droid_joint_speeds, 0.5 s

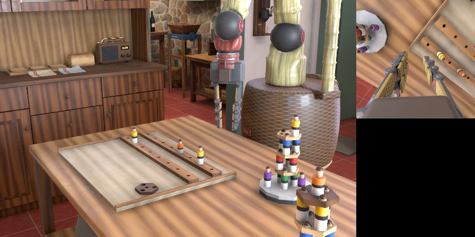R joints -41 15 31 87 1 46 -13, 468 387 180, -1 1 -100, 81 -59 -1, 34. Torso joints 268. Base. Camera 982 1478 537, -30 -91 -28, -95 32 -2

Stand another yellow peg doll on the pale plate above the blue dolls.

[0.28, 0.11, 0.09, -0.01, 0.01, -0.19, -0.42, 0.74, 0.000, 0.000, 0.000, 0.000]
